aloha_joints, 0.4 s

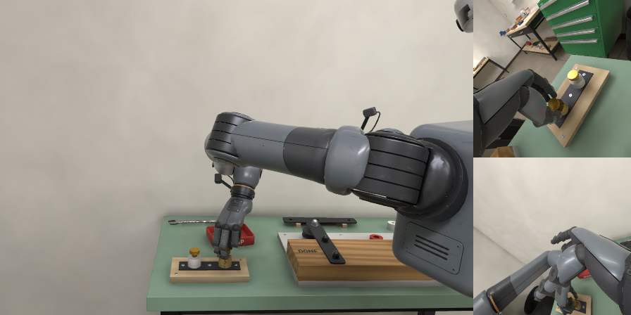R joints 23 27 -48 138 -14 -61 129, 483 66 356, 37 92 -16, 93 -37 0, 71, tips 17 -13 122, 29 105 124, 6 44 75, -13 40 67. L joints 84 41 -100 63 -85 100 -17, 557 203 69, 1 -1 -100, 61 -80 2, 30, tips 16 -24 124, 26 -70 124, 6 -70 124, -13 -40 67. Torso joints 700. Base. Camera -294 729 571, 82 -52 -25, -53 -85 5
[1.472, 0.716, -1.750, 1.091, -1.490, 1.752, -0.296, 0.31, 0.016, -0.024, 0.124, 0.026, -0.070, 0.124, 0.006, -0.070, 0.124, -0.013, -0.040, 0.067, 0.405, 0.476, -0.835, 2.411, -0.239, -1.073, 2.258, 0.74, 0.017, -0.013, 0.122, 0.029, 0.105, 0.124, 0.006, 0.044, 0.075, -0.013, 0.040, 0.067, 0.700, 0.000, 0.000, 0.000]

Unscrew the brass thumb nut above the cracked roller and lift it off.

[1.578, 0.841, -1.834, 1.474, -1.802, 1.543, -0.703, 0.20, 0.016, -0.030, 0.124, 0.026, -0.066, 0.124, 0.006, -0.064, 0.124, -0.013, -0.040, 0.066, 0.405, 0.477, -0.834, 2.410, -0.238, -1.073, 2.258, 0.74, 0.017, -0.013, 0.122, 0.029, 0.105, 0.123, 0.006, 0.043, 0.075, -0.013, 0.040, 0.067, 0.700, 0.000, 0.000, 0.000]
